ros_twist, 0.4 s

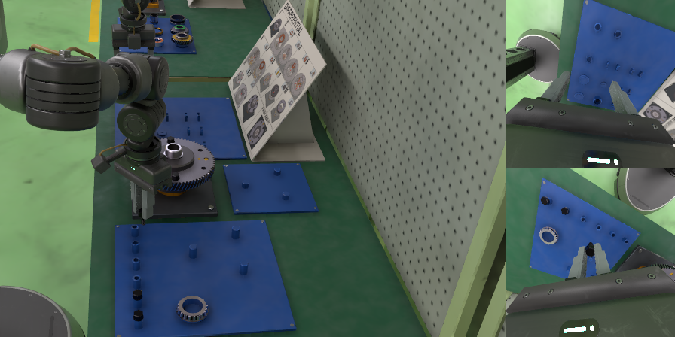R 433 -348 173, 1 0 -100, -63 77 -1, 16. L 430 299 162, 0 0 -100, 100 4 0, 75. Base. Camera 396 -1419 987, 19 81 -55, 98 -17 9

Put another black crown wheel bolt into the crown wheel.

right_twist: {linear: {x: 0.111, y: 0.254, z: 0.004}, angular: {x: 0.00, y: 0.01, z: 1.17}}
right_gripper: {position: 0.000}
left_twist: {linear: {x: 0.000, y: 0.000, z: 0.000}, angular: {x: 0.00, y: 0.00, z: 0.00}}
left_gripper: {position: 0.075}
cmd_vel: {linear: {x: 0.000, y: 0.000}, angular: {z: 0.000}}
